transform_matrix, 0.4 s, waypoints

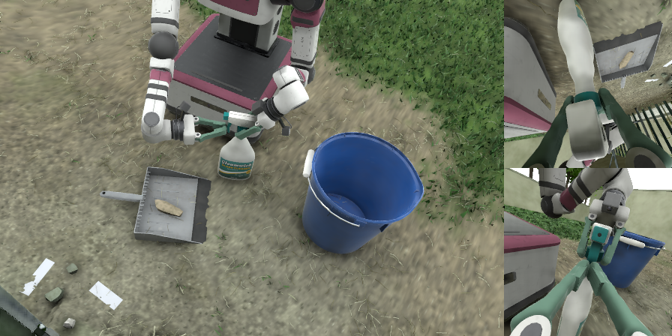R 341 108 236, -53 85 -1, 85 53 0, 0. L 320 164 245, 20 -59 -78, 94 33 -1, 35. Camera 1105 391 1154, -58 -12 -80, -38 91 13
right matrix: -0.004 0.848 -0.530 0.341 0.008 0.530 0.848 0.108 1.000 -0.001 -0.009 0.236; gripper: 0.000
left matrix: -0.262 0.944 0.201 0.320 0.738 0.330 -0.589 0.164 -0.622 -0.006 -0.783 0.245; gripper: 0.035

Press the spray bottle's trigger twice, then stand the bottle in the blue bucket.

right matrix: -0.002 0.848 -0.530 0.332 0.006 0.530 0.848 0.134 1.000 -0.002 -0.007 0.237; gripper: 0.001
left matrix: -0.259 0.945 0.201 0.320 0.738 0.327 -0.590 0.162 -0.623 -0.005 -0.782 0.247; gripper: 0.000
